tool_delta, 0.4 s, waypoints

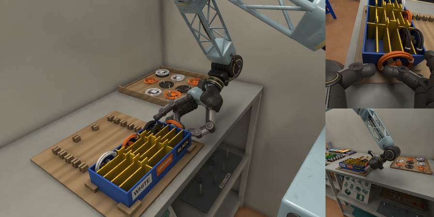R 48 433 616, -58 58 -58, -75 -11 65, 13, tips 0 -19 159, 30 99 174, 0 17 160, -30 94 177. Base. Camera 1339, -3 49 87, 100 5 0

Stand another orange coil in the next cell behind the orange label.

R497504483510494484501t500500500i500495502m500500500r500501500
